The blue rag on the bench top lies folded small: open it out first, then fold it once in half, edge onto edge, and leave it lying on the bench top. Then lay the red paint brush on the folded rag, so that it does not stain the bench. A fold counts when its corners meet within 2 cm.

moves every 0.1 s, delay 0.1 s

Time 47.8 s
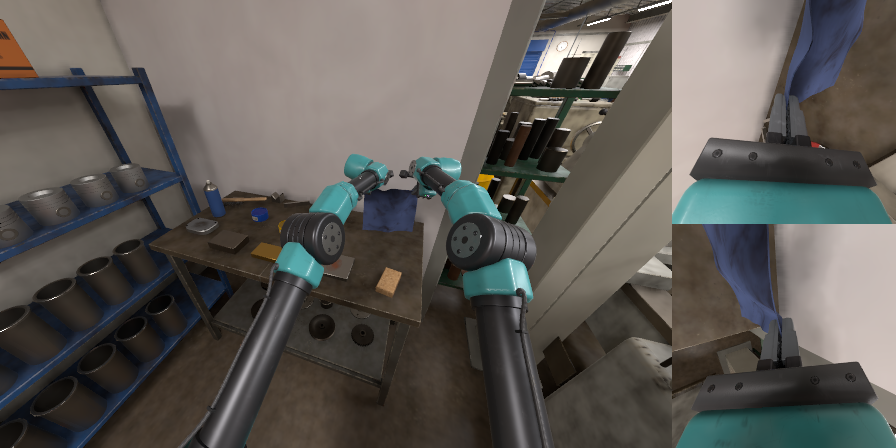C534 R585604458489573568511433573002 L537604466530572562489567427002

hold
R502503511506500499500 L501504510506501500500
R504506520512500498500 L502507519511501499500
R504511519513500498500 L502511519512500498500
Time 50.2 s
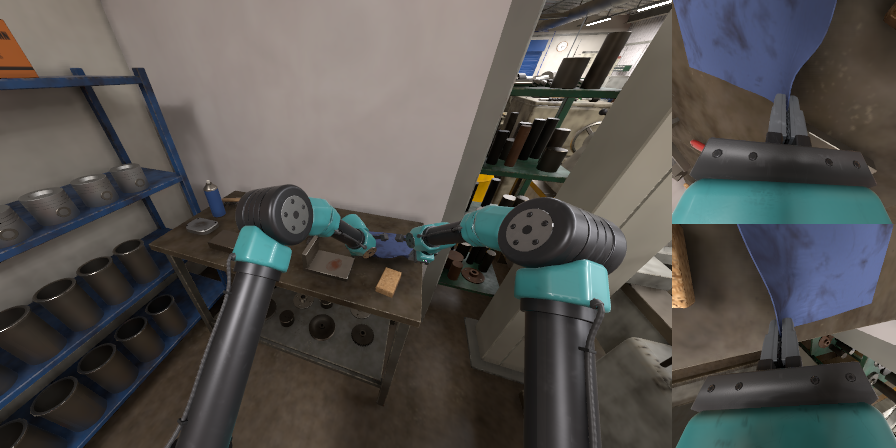C534 R579655414486589543514459590002 L530656421526589536485541410002

R498510487499500500500 L498510488498500500500
R499505492 L500506492
hold
hold
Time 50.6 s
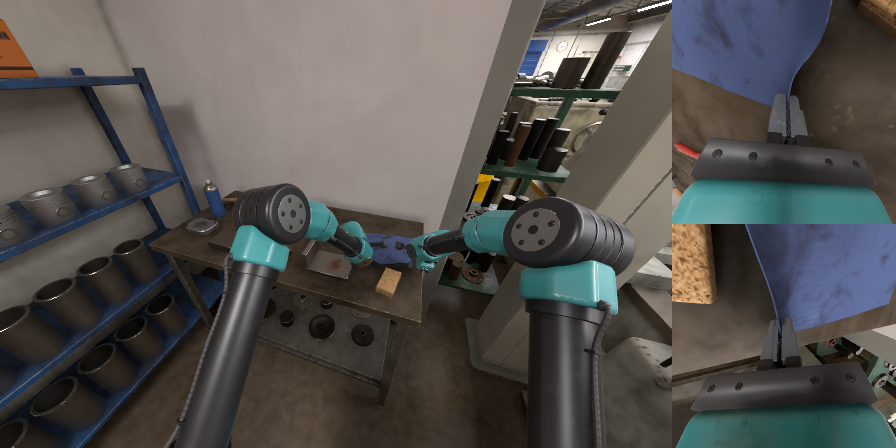C534 R578659408486590541514461591002 L529660416526590534486539409002

hold
R500499500500500500514 L500499500500500500514
R500498499500500500528 L499498499500500500528
R500497498 L499497498
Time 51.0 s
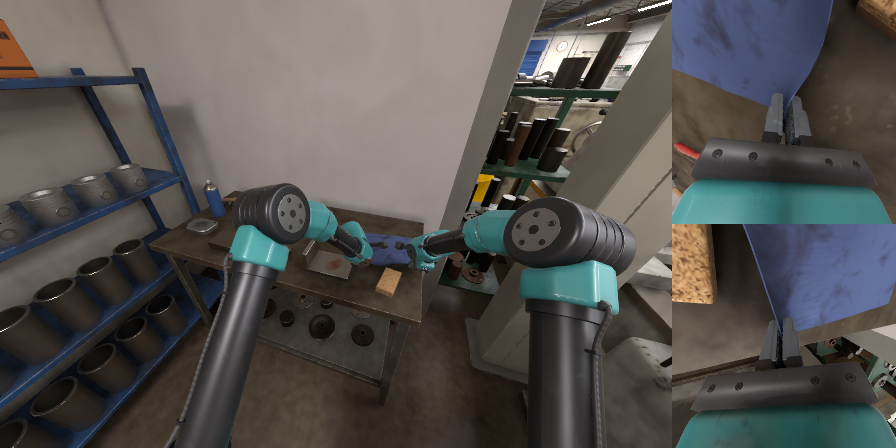C534 R578659408486590541514461591008 L529660416526590534486539409012

R499497496500500500521 L500496496500500500516
R498496492 L499495492
R498494490499500500508 L498493490500500500505
R499488491497500501500 L498487492498500500500
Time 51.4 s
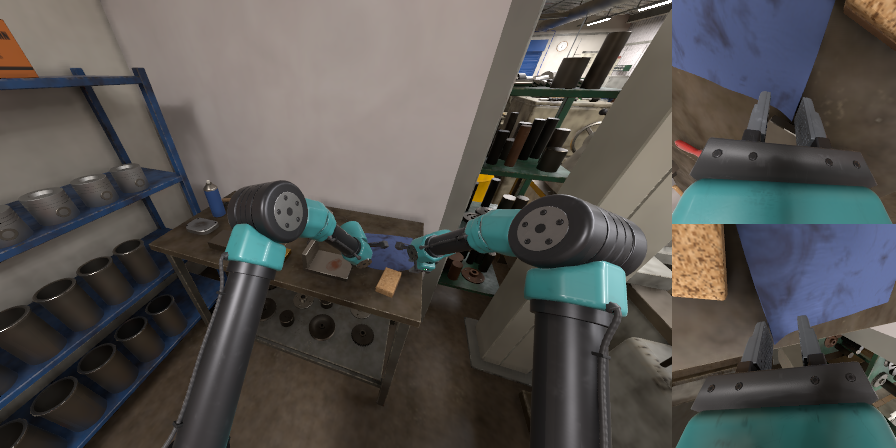C534 R578657406486590541514461591037 L528658413526590534486539409037

R500483494495500501509 L499482495495500500510
R500480501493500502500 L501479501492500501500
R499478508491500503500 L504480508490501501500
R499484516489500504510 L507485515489501500509
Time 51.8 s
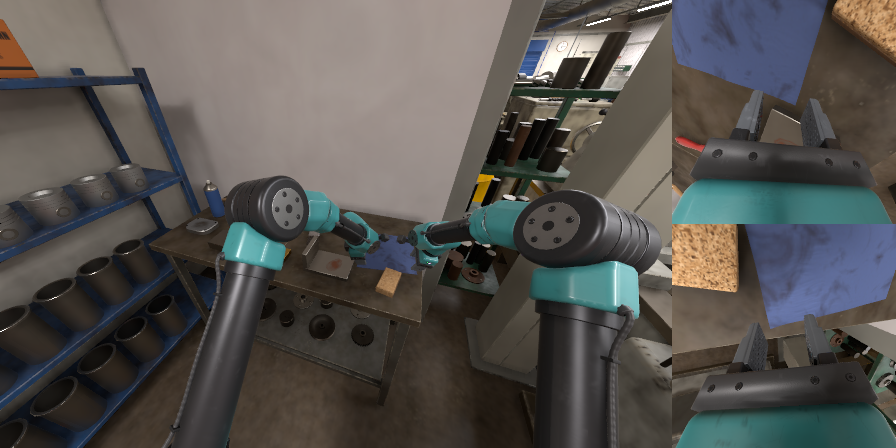C534 R578650405484593534515469594047 L528650413526593527485531406048

R500494526489500504500 L510494525488501500500
R501503533489500503510 L513502532488501500509
R502506534489500503500 L512506534489501500500
R502508532490500503506 L510507532491501500506
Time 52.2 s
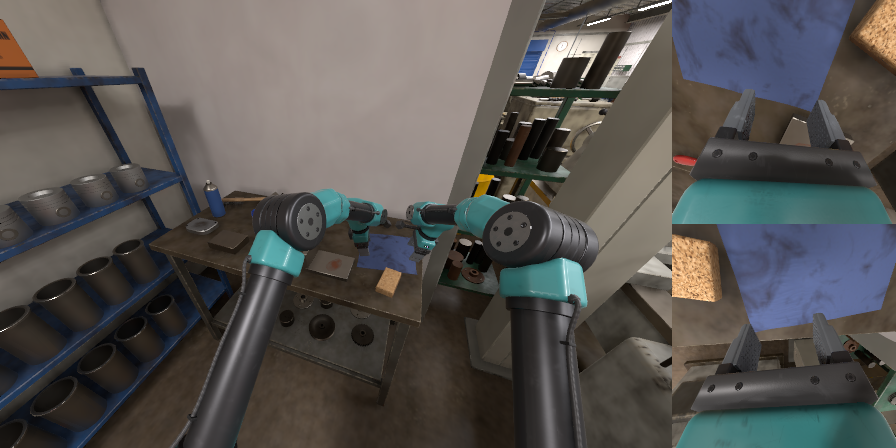C534 R578648416479596518517486598066 L533648424526596510484514402065

R503510530492501503500 L509509531492501500500
R503509527494501502504 L506508527494500500505
R503508522496500501500 L504508523495500500500
R502507517497500501500 L503507518496500500500
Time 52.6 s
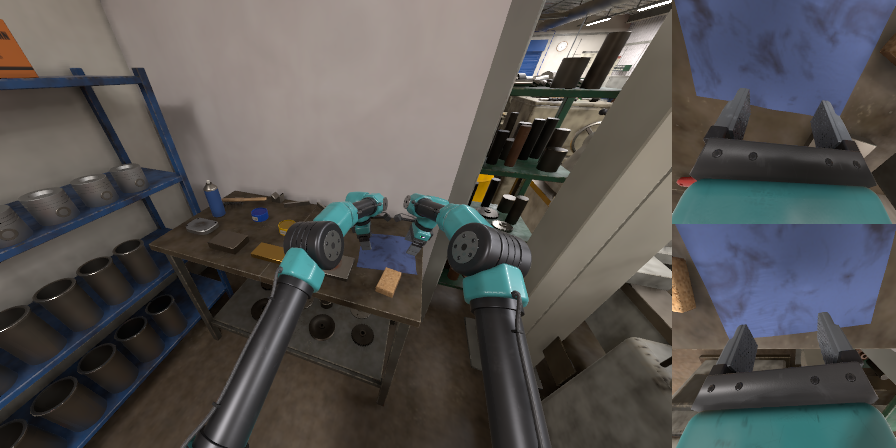C534 R580652429475597507518498598076 L537651436526597498483503402076

R502504509498500501500
L500501503
hold
hold
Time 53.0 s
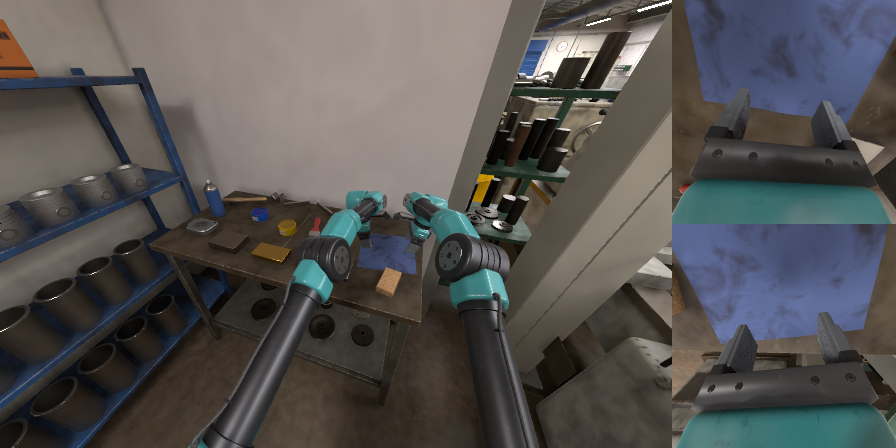C534 R580653432474597504518501598076 L537653440526597495483500402076

R500509499 L499508499
R500518499 L499517499
R501521499 L498521499
R501517499501500499500 L499518499500501501500
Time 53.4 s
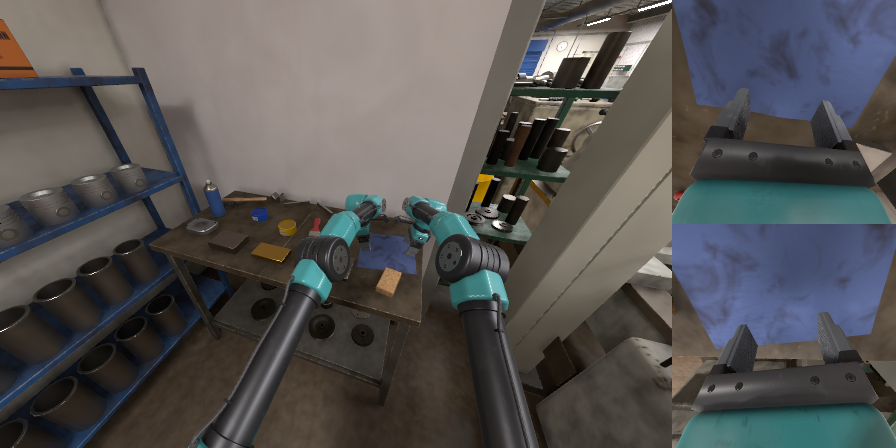C534 R580658431474597504518501598076 L537658439526597495483500402076

R500510499 L499510499
L500503500500500500500
hold
hold
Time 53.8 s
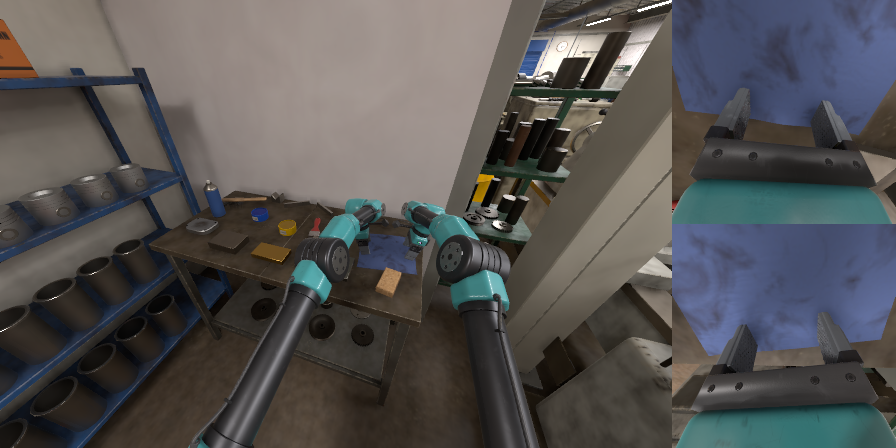C534 R580662431475597505518500598076 L537661439525597495482500402076

hold
R500501500 L500501500
R500502500 L500502500
R500503500 L500503500
R500503500 L500504500
R500503500
